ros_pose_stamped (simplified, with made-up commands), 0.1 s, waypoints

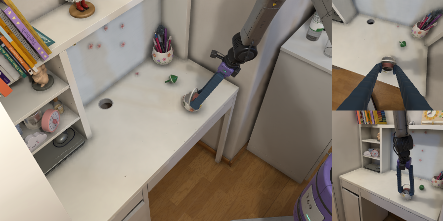R 449 -587 80, 31 -21 -93, -56 -83 0, 58. Camera 678 433 1277, -4 -62 -78, -100 7 0
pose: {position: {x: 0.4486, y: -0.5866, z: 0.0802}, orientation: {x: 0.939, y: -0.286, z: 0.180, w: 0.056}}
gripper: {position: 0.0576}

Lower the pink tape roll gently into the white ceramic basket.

pose: {position: {x: 0.4491, y: -0.5867, z: 0.0798}, orientation: {x: 0.939, y: -0.286, z: 0.180, w: 0.056}}
gripper: {position: 0.0757}
